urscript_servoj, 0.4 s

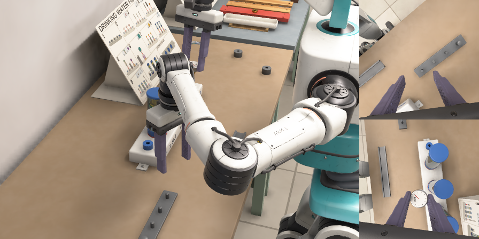R joints 121 28 -105 97 -60 77 -12, 452 -57 1081, 4 20 -98, 97 -25 -1, 40. L joints 94 64 -83 118 -83 99 -155, 391 283 998, 0 0 -100, 48 88 0, 69. Torso joints 369. Base. Camera 51 1238 1807, 27 -78 -56, -95 -32 0
servoj([2.1163, 0.4925, -1.8310, 1.6847, -1.0487, 1.3385, -0.2037]) # right
rq_move(175) # right
servoj([1.6472, 1.1196, -1.4444, 2.0558, -1.4481, 1.7297, -2.6989]) # left
rq_move(119) # left
set_torso([0.369])
set_base([0.000, 0.000, 0.0000])

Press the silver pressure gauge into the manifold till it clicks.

servoj([2.0755, 0.1810, -1.7713, 1.3284, -1.0200, 1.3930, -0.2176]) # right
rq_move(253) # right
servoj([1.6471, 1.1208, -1.4438, 2.0553, -1.4469, 1.7288, -2.7003]) # left
set_base([0.000, 0.000, -0.0001])
